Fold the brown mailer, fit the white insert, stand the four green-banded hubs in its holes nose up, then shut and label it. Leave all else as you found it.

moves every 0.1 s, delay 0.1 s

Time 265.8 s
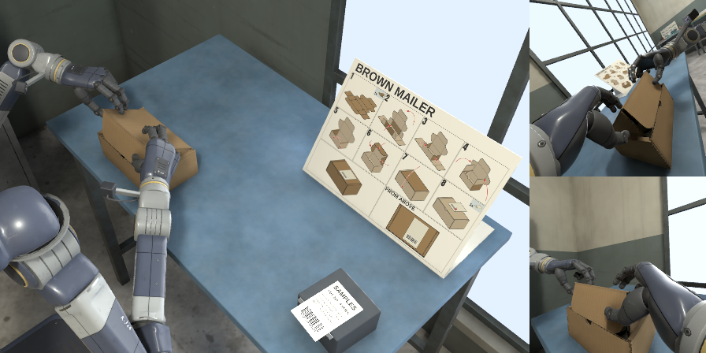C548 R431733481457542580543432559047t518516624i524577626m506577625r490540566l478539560e452742349 L408734512555582481421558522047t515484624i523420625m506423626r490460566l479461560e318757492

R496513498504500495500r500500501 L494508494503500500500
R496512499t492501500 L494509493i501504500
R497506500502500498500 Li501505500
R498501500501499499500 L498501498i501505500
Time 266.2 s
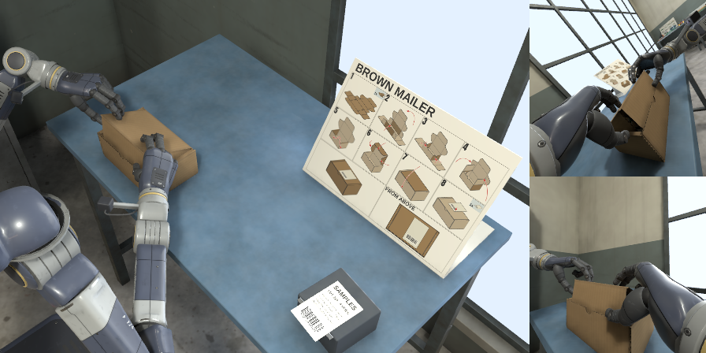C548 R430736480459541582541429557048t515514624i524577626m506578625r490540566l478539560e453741348 L407736510555582483421558523047t515484624i523420626m506423626r490460566l479461560e318759487

Rt495503500
Li501506499
R499499501t496503500 Li501506499
R498494497499500500500 L498502498i501507499
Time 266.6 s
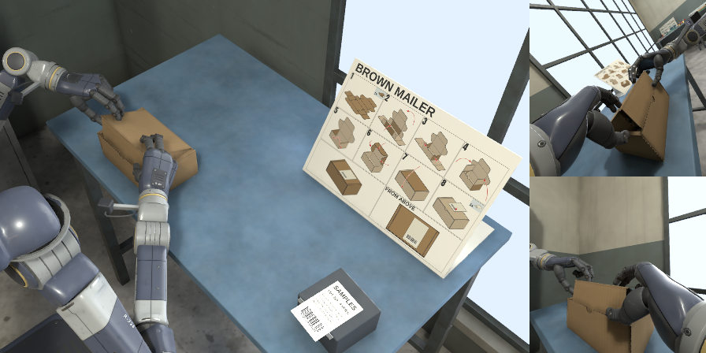C548 R430736480459541581541429557047t514515625i524577626m506577625r490540566l478539560e454740348 L407736510555582483421557523047t515484624i523421625m506423626r490460566l479461560e318759487

R497488490499500501500t496503499r499501500 L497503497
R500482481498500503500r500500499 L496504496499501501500
R504479473495500505500t502500500 L496505496498501502500i500505500
R510479469494500506500t504498500 L496507496497501504500
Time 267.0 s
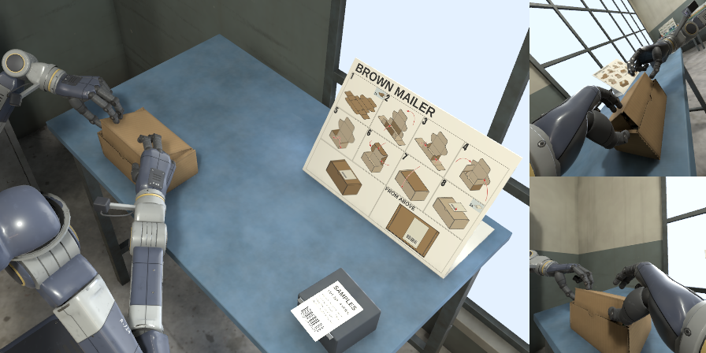C548 R431730472457543579544433560044t511518624i524577626m506577625r490540566l478539560e453734340 L405738509554582481421557522045t515484624i524424625m506423626r490460566l479461560e318760485

R513481470494499507500 L495509495497501506500
R511485477495499506500t502499500 L495510496496501507500
R507490485496500504500 L497509497496502508500
R503494492 L497509498496503508500i500502499
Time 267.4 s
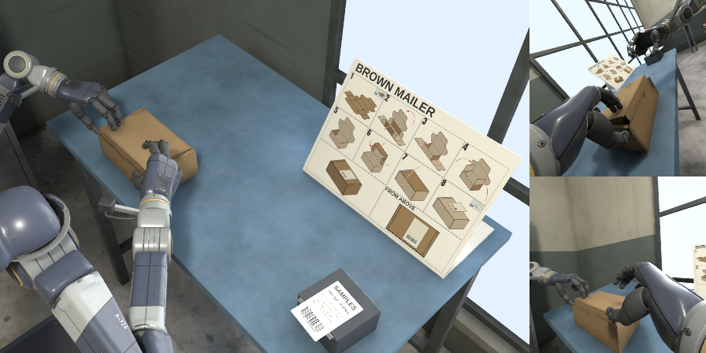C548 R435724462453546576549443565046t515516624i524577626m506577625r490540566l478539560e459708330 L404742507545586475416550521045t515484624i524426625m506422626r490460566l479461560e318760486

L497508499496502507500i500501500
R500500500 L498507499497501505500i500497500m500502499
L499506499498501504500i500496501
L499504499499501503500m500503499
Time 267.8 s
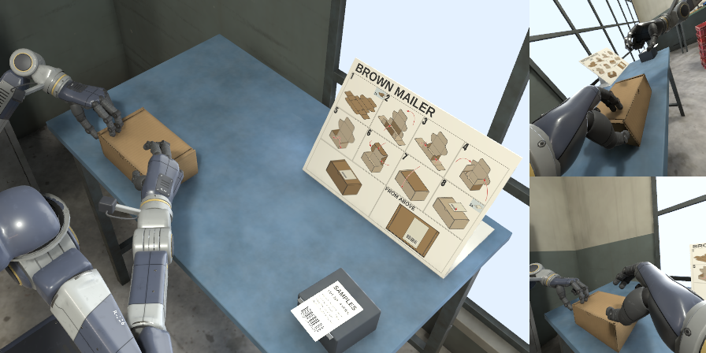C548 R436723461453546575550443565046t515516624i524577626m506577625r490540566l478539560e459706330 L403745507537588470412544520046t515484624i524425625m506420625r490460566l479461560e317758489

L499503499499501502500m500504500
hold
L500503499m501506500
hold
Lm500507500
hold
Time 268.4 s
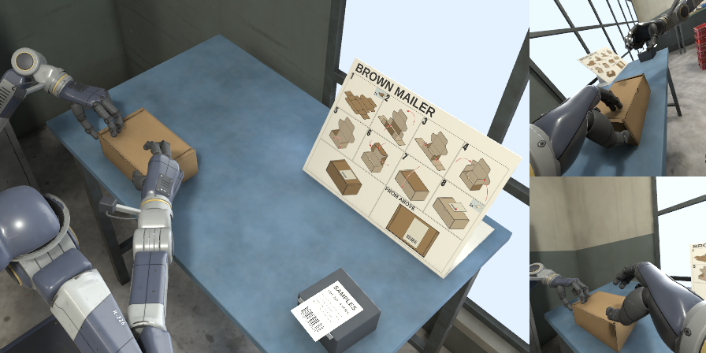C548 R436723461453546575549443565046t515516624i524577626m506577625r490540566l478539560e459706330 L403745507536588469412544520047t515484624i524423626m507420625r490460566l479461560e317758490

Re498504499 Lm500508500
Re494511497
Re493513497 Lm500509500
Re494511498
